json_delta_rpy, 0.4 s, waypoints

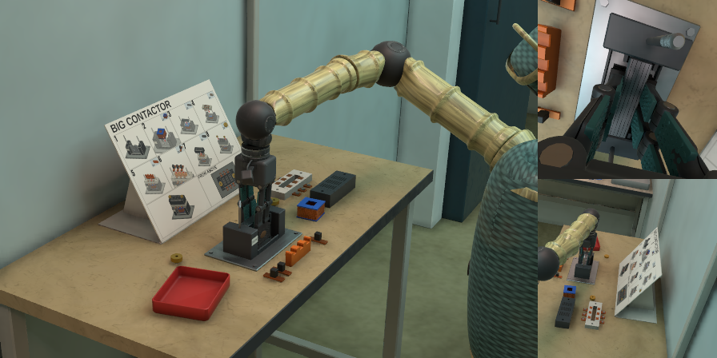R 680 98 76, 0 0 -100, 100 -8 0, 21. Camera -101 1670 937, 39 -83 -40, -90 -43 1

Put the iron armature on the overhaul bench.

{"arm": {"position": {"x": -2.7, "y": 0.9, "z": 16.0}, "rotation": {"roll": -0.6, "pitch": 0.0, "yaw": 0.1}, "grip": 0.09}}
